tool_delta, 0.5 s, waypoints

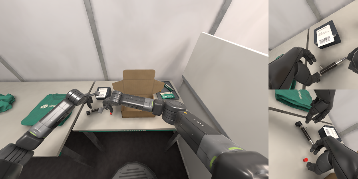R -188 576 396, 0 100 0, -76 0 65, 32, tips 15 23 124, 23 70 126, 6 70 125, -10 40 66, -22 39 60. L -330 547 423, 0 100 0, 37 0 -93, 36, tips 15 -21 124, 23 -72 125, 6 -72 125, -10 -40 66, -22 -39 60. Base. Camera 644, 0 68 73, 100 0 0

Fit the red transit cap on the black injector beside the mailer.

R499500547500500500501t500500500i500500500m500500500r500500499l500500500 L500500499500500500501t500500500i500500500m500500500l500500500
